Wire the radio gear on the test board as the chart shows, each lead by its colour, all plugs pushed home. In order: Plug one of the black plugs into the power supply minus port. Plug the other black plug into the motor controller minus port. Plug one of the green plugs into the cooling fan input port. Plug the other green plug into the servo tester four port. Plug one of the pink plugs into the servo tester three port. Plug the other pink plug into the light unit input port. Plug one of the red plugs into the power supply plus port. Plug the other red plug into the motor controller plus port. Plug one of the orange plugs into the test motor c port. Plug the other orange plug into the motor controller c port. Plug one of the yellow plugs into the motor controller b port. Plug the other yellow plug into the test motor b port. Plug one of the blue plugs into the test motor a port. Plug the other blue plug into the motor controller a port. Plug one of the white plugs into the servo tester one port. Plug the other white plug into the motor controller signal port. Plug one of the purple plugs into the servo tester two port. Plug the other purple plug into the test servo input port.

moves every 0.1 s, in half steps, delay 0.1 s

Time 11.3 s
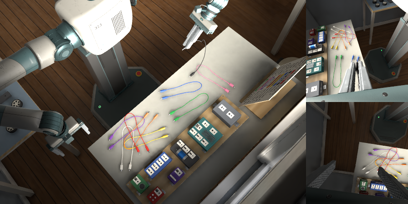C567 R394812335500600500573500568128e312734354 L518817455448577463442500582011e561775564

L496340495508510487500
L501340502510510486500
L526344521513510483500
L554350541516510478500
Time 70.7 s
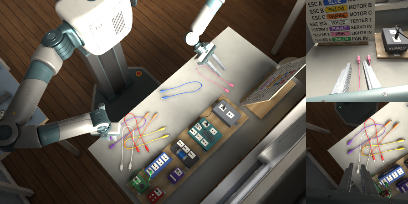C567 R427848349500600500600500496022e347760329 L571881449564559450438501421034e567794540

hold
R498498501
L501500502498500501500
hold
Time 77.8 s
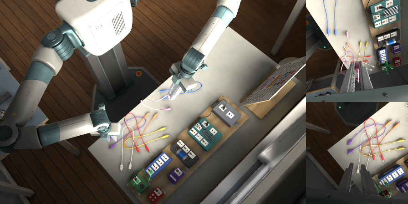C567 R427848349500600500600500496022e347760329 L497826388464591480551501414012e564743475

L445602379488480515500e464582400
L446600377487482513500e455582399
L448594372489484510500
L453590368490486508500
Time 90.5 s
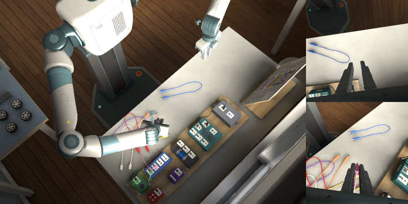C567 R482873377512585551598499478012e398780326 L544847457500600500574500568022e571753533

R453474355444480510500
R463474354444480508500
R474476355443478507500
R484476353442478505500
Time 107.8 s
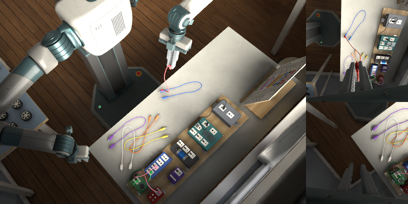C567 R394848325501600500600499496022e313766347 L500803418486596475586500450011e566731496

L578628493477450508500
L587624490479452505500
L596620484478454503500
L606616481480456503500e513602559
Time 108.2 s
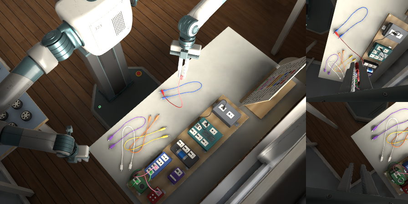C567 R394848325501600500600499496022e313766347 L514825416490591460597501477011e572749507

L612612477481460500500e510592554
L618606473483464499500e505584540
Re505498496 L624596467484468497500e501574527
L630586458486470496500e499562511
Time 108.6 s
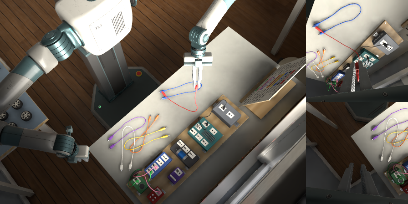C567 R394848325501600500600499496022e313766347 L532845411499586449600501500011e574765516

Re505498496 L636570446488474496500e501546496
L639556436489476498500e499536479
L638544428491482497500e499524460
L635546425492484496500
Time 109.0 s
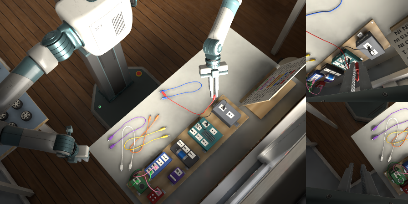C567 R394848325501600500600499496022e313766347 L555857402508583444599501515011e574773517

L617556433494490496500
L590570448495492497500
L559568468497496497500
L532558483
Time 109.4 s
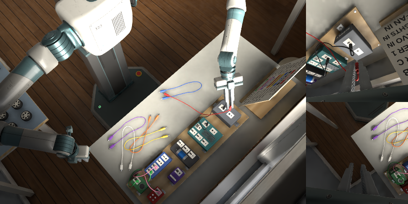C567 R394848325501600500600499496022e313766347 L573868391512581443598501521011e574778509

L513534494
hold
hold
hold
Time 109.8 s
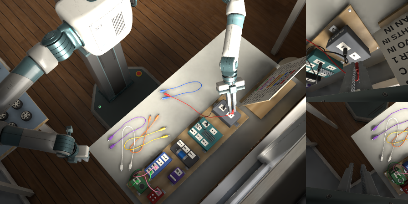C567 R394848325501600500600499496022e313766347 L576874390513581443598500522011e573783506

hold
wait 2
L498498501
hold
hold
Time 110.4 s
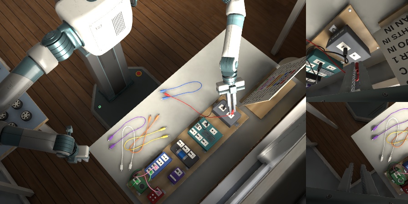C567 R394848325501600500600499496022e313766347 L576874389513581443598500522011e573784506

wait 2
L501502502
L502508499
L502512499
L502512499
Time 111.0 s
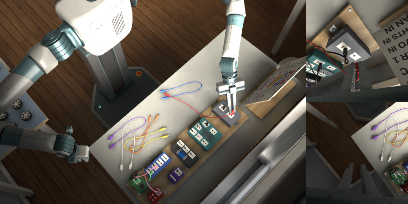C567 R394848325501600500600499496022e313766347 L576874389513581443598500522011e573784505

L501512502
L499512503
L499512503e499504490
L499512503
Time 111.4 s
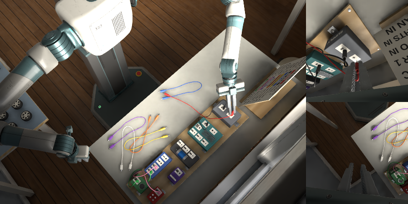C567 R394848325501600500600499496022e313766347 L576877389513581443598500522011e573786505

L499516503
L499520503
L501526502
L501530502
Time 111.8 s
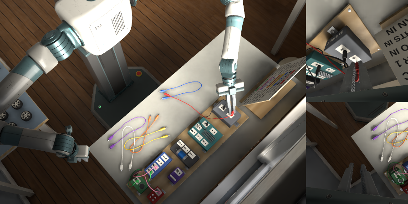C567 R394848325501600500600499496022e313766347 L576877389513580441598500522011e572786504

L503500501500500500500
L501500502503500501500
hold
hold
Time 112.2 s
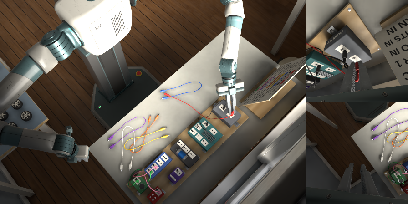C567 R394849325501600500600499496022e313766347 L576877389513580441598500522011e572786505

hold
hold
L497502505503500501500
hold
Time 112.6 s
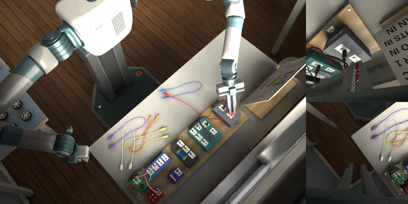C567 R394848325501600500600499496022e313766347 L576877388513580441598500522011e572786505

hold
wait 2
L497498505
L499496504500500500500
L499496504496500499500
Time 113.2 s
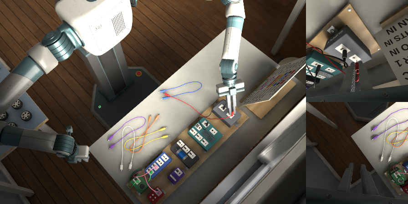C567 R394848325501600500600499496022e313766347 L576877389513581442598500522011e573786504

L499494504491500497500
L497498505
L499500503
L501502502
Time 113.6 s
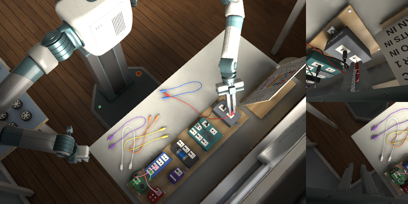C567 R394848325501600500600499496022e313766347 L576877389514579440598500522011e572787507

L501506502
L499506503
L499508503
hold
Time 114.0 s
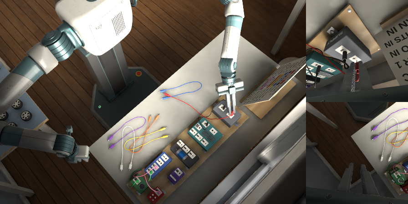C567 R394848325501600500600499496022e313766347 L576877389514578439598500522011e572788507

hold
hold
hold
L501504497
L503506495
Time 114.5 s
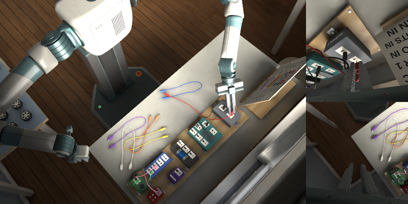C567 R394848325501600500600499496022e313766347 L576878389514578439598500522011e572788507

L503510495
L501514497
L502518499
L502520499
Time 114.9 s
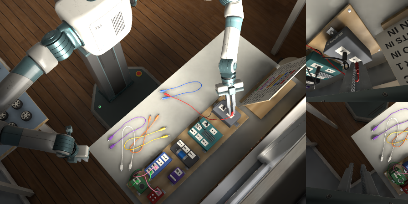C567 R394848325501600500600499496022e313766347 L576879389513578439598500522011e572789506

L500522500
L500526500
L501530502
L501532502
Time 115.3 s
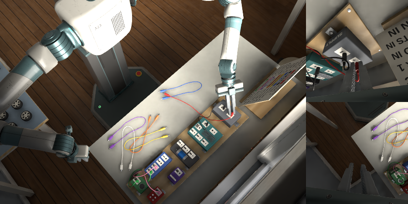C567 R394848325501600500600499496022e313766347 L576880388514577438598500522011e572790506

L499534503
L499534504
L499536504
L503500501500500500500
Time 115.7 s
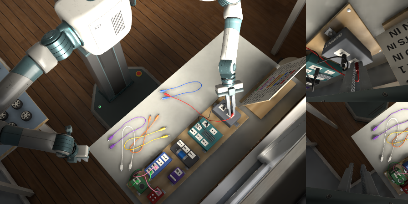C567 R394848325501600500600499496022e313766347 L576881388514576437598500521011e572791506

hold
hold
hold
hold
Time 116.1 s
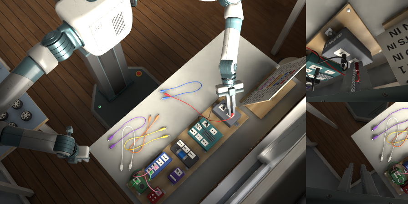C567 R395848325501600500600499496022e313766347 L576881388513577437598501521011e572791507

hold
L500500500500498500510
hold
L498500501500500500500
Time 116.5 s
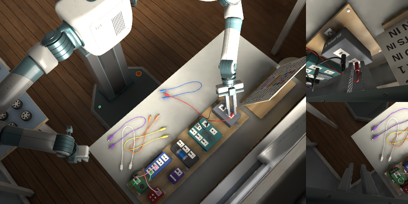C567 R394848325501600500600499496022e313766347 L576881388513577437598501521021e572791507

hold
hold
hold
L501500502
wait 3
L497486509
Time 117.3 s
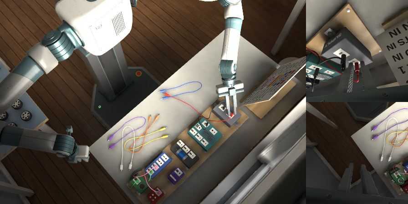C567 R394848325501600500600499496022e313766347 L576881388513577438598501521021e572791507

L495468523
L491438541
L483418556503498501512
L460416562518488504500e510436528
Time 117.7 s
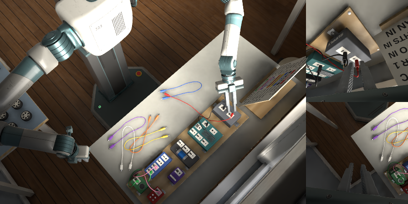C567 R394848325501600500600499496022e313766347 L575875392513577438598500521021e572789510

L438428559537480511500e509430482
L419448548552472516500e506430430
L410464539560468522500e500434394
L406478534563466525500
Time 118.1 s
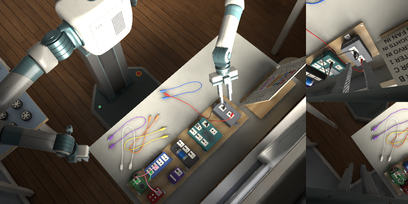C567 R394848325501600500600499496022e313766347 L565863401514589456594501533033e574778512

L405484532564464527500
L405492530561464532500
L406496528560464535500
L406504528558464540500
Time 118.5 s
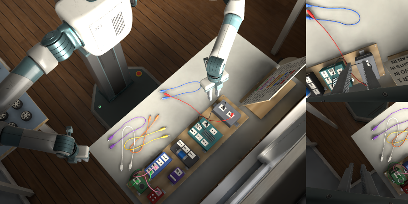C567 R394848325501600500600499496022e313766347 L550861406504600492585501553033e572771492

L406510528555464543500
L405518526551466544500
L407524525549466547500
L408532527546466548500e472570448
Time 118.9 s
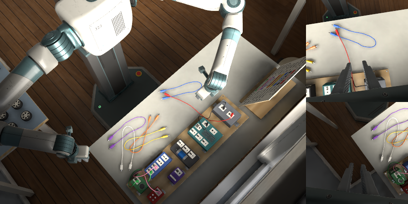C567 R394848325501600500600499496022e313766347 L534864410478595522572500570033e568774477

L408538527543466551500e473582463
L408548529538466550500e473594477
L408558529534466552500e472604486
L413570529528472545500
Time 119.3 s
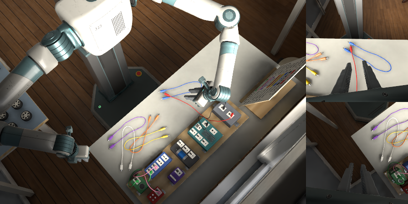C567 R394848325501600500600499496022e313766347 L518871414447576536556500583033e563787470

L422578526521476537500
L442572522514484523500
L461556517506492513500
L479534511
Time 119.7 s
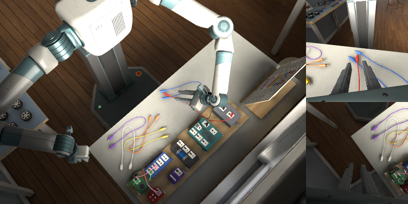C567 R394848325501600500600499496022e313766347 L506883418428559537545499589033e559804470

hold
hold
hold
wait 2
L489498510500502500486
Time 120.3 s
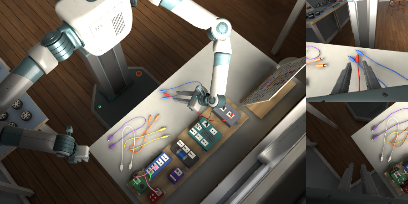C567 R394848325501600500600499496022e313766347 L504886419427558536545500589033e557808470

L474500517
L458502527500506500500
L448504532499508498500e501500502
L443506536499508498500
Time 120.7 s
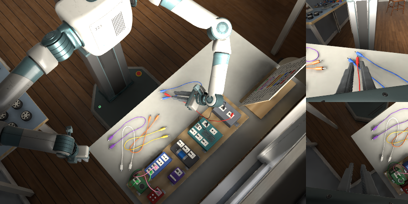C567 R394848325501600500600499496022e313766347 L501887421427558538546500589019e558808471

L443508536500508500500
L450514532
L460520526498504501500
L474524517
